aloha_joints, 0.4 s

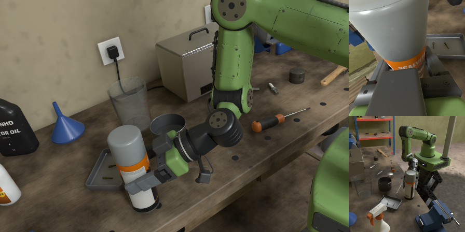R joints -9 64 11 123 -52 -54 -70, 445 300 99, 62 69 -37, 74 -67 0, 73. Torso joints 300. Camera 22 515 551, 62 -53 -57, -72 -68 -15
[-0.149, 1.125, 0.187, 2.147, -0.907, -0.946, -1.227, 0.78, 0.300]

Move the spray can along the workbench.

[-0.146, 1.100, 0.188, 2.170, -0.901, -0.954, -1.215, 0.74, 0.300]
